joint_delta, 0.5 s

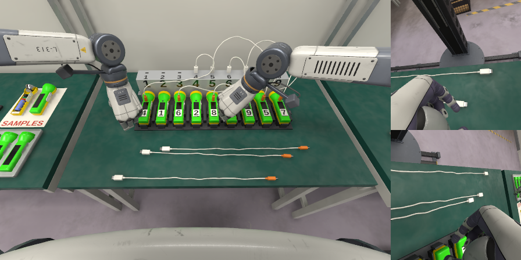R joints 99 44 -109 107 107 -53 -78, 506 -118 149, 42 -4 -91, -54 80 -28, 10, tips 14 29 124, 15 65 125, 6 43 74, -10 40 66, -22 39 59. L joints 109 42 -123 99 -60 79 80, 470 232 153, 19 27 -94, 82 48 31, 13, tips 15 -27 124, 16 -67 125, 6 -43 74, -10 -41 66, -21 -39 59. Torso joints 704. Base. Head 0 55. Camera 122 0 604, 57 0 -82, 0 -100 0

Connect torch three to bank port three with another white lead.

R530532466443586257318501t500500500i500500500m500500500r500501499l500500500 L457374486430516576482501t500500500i500500500m500500500r500500500l500500500 B500500500
